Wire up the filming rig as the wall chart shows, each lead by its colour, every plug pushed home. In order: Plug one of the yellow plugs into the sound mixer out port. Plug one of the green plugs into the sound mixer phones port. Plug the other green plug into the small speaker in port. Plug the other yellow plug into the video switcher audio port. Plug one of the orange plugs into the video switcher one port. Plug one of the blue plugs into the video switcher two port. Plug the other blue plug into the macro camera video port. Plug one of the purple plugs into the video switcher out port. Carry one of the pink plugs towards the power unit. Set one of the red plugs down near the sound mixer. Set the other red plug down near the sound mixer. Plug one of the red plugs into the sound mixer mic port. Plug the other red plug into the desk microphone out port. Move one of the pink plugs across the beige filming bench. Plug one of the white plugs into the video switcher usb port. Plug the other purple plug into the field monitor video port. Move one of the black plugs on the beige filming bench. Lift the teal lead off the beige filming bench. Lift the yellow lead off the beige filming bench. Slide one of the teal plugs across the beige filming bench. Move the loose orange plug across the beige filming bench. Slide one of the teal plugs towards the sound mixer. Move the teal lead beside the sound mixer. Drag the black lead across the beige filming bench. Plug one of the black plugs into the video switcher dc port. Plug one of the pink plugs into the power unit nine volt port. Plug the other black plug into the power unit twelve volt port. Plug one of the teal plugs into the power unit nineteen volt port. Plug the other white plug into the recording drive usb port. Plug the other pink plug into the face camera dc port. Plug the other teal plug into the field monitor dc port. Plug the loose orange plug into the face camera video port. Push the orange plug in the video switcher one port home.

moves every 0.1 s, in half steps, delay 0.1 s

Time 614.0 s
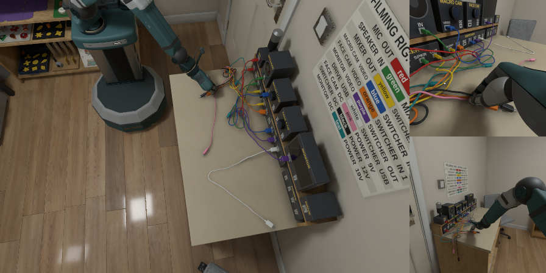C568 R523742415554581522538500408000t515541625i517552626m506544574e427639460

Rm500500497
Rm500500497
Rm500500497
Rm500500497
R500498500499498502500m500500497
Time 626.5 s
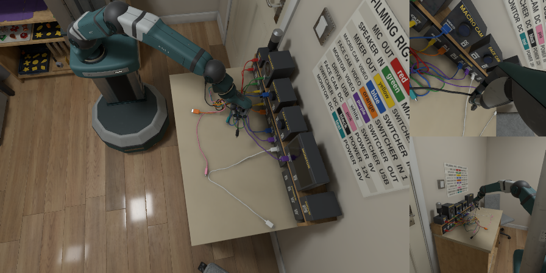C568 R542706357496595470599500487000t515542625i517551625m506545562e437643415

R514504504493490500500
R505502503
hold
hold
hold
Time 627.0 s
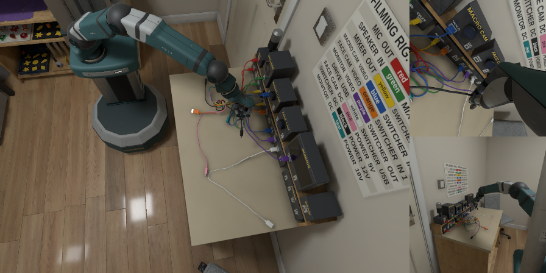C568 R544706357498594466600500493000t515542625i517551625m506545562e439645415

hold
B506500500
B519500500
B534500500
B544500500
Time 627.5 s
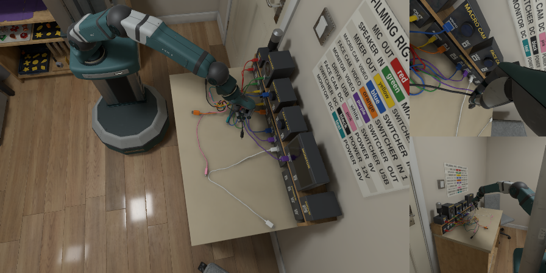C568 R545706353498594466600500493000t515541625i517551625m506545562e439645412

B545500500
B536500500
B519500500
R500496504
hold
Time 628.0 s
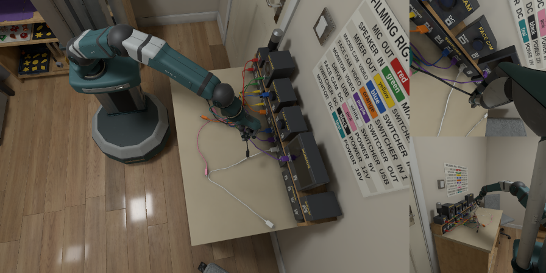C568 R548707335498594466600500493000t515542625i517551625m506545562e443645394

hold
hold
hold
hold
hold
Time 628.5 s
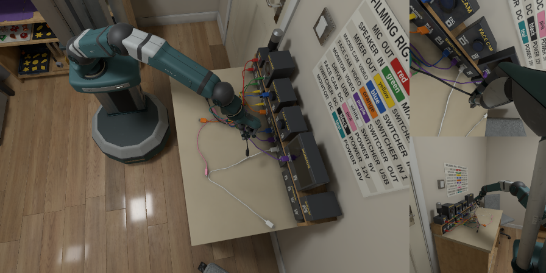C568 R548706336498594466600500493000t515542625i517551625m506545562e443645394

hold
hold
hold
hold
hold
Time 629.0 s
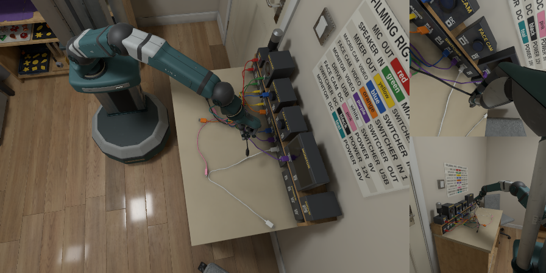C568 R548706336498594466600500493000t515542625i517551625m506545562e443645394

hold
hold
hold
hold
hold
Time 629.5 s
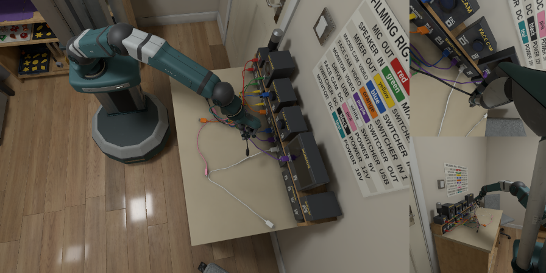C568 R548706336498594466600500493000t515542625i517551625m506545562e443645394

hold
R501504494499500497500
R505510487498500496500
R507514483496500495500
R507514483496500495500
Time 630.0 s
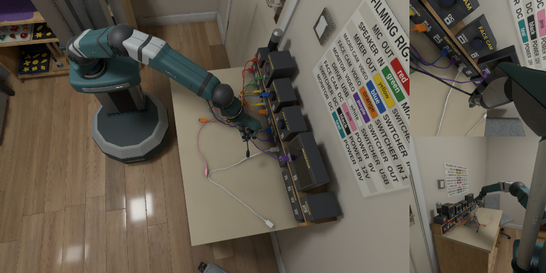C568 R549708334499594465600498493000t515542625i517551625m506545562e443646393

R507512483496502495500
R507514483497502494500
R507514483
R507514483496500495500
R507514483496500495500
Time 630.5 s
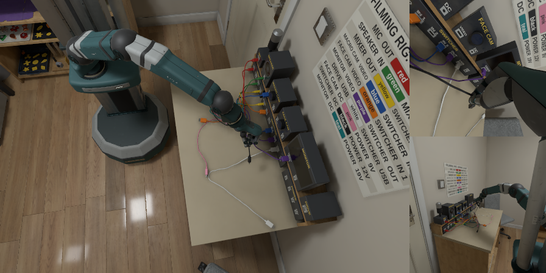C568 R551711330503593462599494492000t515542625i517551625m506545562e444649392

R505516484496502495500
R505516484497502494500
R506516485497502494500
R506516485496500495500
R506516485496500495500
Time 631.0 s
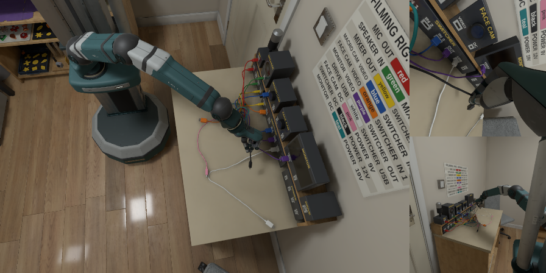C568 R553716326507591460599489491000t515542625i517551625m506545562e445652390

R505518487496500495500
R505518487497502494500
R504518489497502494500
R504518489
R505518487496500495500
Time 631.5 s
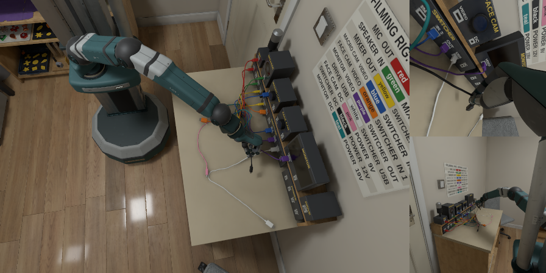C568 R555720323511590457598484491000t515542625i517551625m506545562e446655388

R505520487496500495500
R503520488497502494500
R503518488497502494500
R503518488496502495500
R504516489496500495500
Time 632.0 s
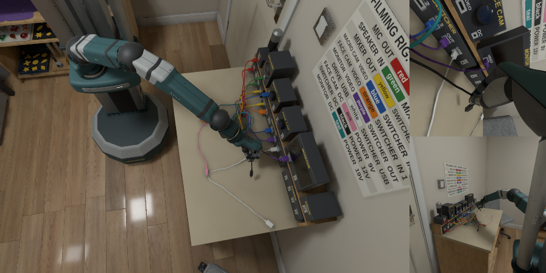C568 R556725320514588454597479490000t515542625i517551625m506545562e447658387

R502510492
hold
hold
hold
hold
